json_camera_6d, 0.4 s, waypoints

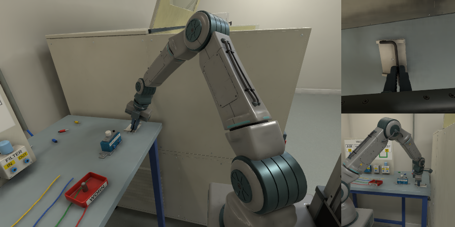R -177 65 873, -33 79 51, 91 41 -6, 5. Base. Camera 453, -5 -90 -44
{"arm": {"position": [-0.177, 0.065, 0.873], "rotation": [0.258, -0.444, 0.858, 0.908, 0.414, -0.059], "gripper": 0.005}, "base": [0.000, 0.000, 0.000]}

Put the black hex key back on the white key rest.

{"arm": {"position": [-0.177, 0.066, 0.874], "rotation": [0.260, -0.445, 0.857, 0.908, 0.414, -0.061], "gripper": 0.011}, "base": [0.000, 0.000, 0.000]}
